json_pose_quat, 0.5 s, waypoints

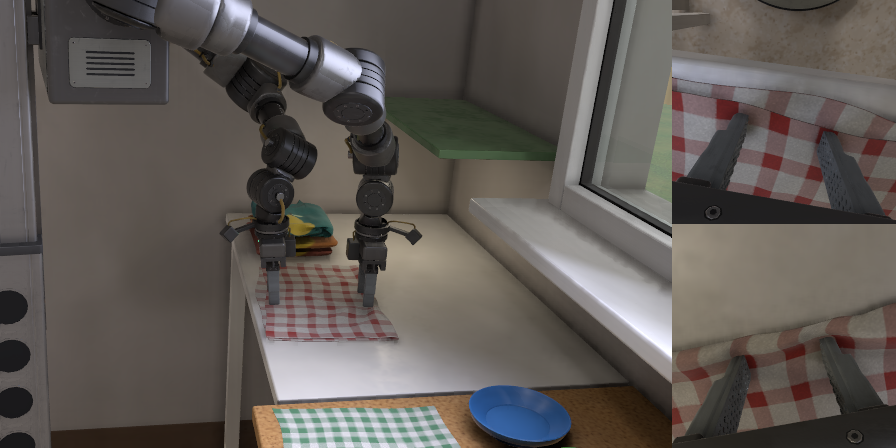R 542 -91 754, 0 0 -100, -25 -97 0, 56. L 363 -44 755, 8 -2 -100, 26 97 0, 56. Base. Camera -91 -1375 1386, 38 87 -32, 93 -37 8
{"right": {"position": [0.542, -0.091, 0.754], "rotation": [0.001, 0.992, -0.127, 0.001], "gripper": 0.056}, "left": {"position": [0.363, -0.044, 0.755], "rotation": [0.040, 0.129, 0.991, -0.006], "gripper": 0.056}, "base": [0.000, 0.000, 0.000]}

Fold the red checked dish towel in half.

{"right": {"position": [0.542, -0.092, 0.752], "rotation": [0.001, 0.992, -0.124, 0.000], "gripper": 0.049}, "left": {"position": [0.363, -0.044, 0.753], "rotation": [0.040, 0.128, 0.991, -0.006], "gripper": 0.049}, "base": [0.000, 0.000, -0.001]}
